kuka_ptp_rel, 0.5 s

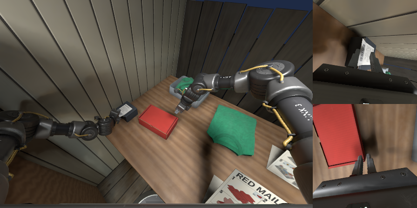R joints 90 20 -122 79 -41 4 96, 625 -141 131, 17 25 -95, 83 -56 0, 13. L joints 65 40 -119 95 21 -52 -20, 637 269 95, 86 -2 -52, 47 -41 79, 31. Torso joints 930. Base. Head 0 48. Camera 129 0 745, 67 0 -74, 0 -100 0

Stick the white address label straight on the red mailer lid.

R: PTP_REL {A1 -0.05, A2 -0.06, A3 -0.02, A4 -0.21, A5 0.02, A6 0.13, A7 -0.08}
L: PTP_REL {A1 0.01, A2 -0.03, A3 0.17, A4 -0.20, A5 -0.40, A6 0.14, A7 0.24}
L: GRIP(0.0)
